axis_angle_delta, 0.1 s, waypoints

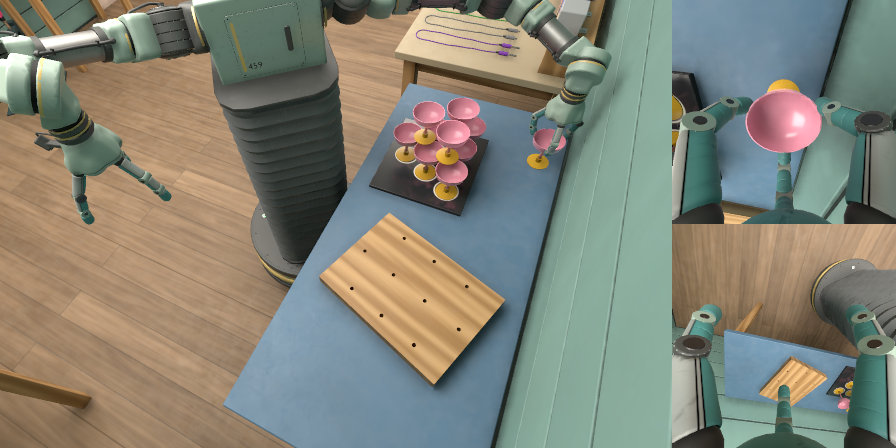R 437 -328 386, 0 0 -100, -57 82 0, 142, tips 0 -82 147, 71 41 147, -71 41 147. L 330 714 95, 0 1 -100, 5 100 1, 78, tips 0 47 147, 40 -24 147, -41 -23 146. Base. Camera 986 0 952, -54 6 -84, 23 97 -8

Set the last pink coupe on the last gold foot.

right position: 0.0 0.0 0.0; rotation: -0.92 -0.19 -0.35 0.2
left position: -0.1 -0.1 -2.7; gripper: 8.3; thumb: 0.0 0.3 0.0; index: 0.3 -0.1 0.0; middle: -0.2 -0.2 0.0
base: 0.0 0.0 0.0
